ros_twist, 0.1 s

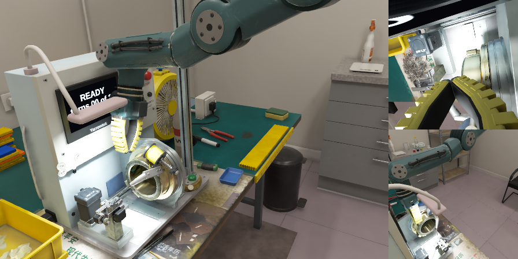R 514 -6 977, -1 32 -95, 1 -95 -32, 0. Camera -13 483 1336, 49 -77 -40, -85 -53 -4

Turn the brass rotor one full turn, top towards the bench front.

twist: {linear: {x: -0.038, y: 0.013, z: -0.043}, angular: {x: 0.00, y: 0.00, z: 0.00}}
gripper: {position: 0.000}
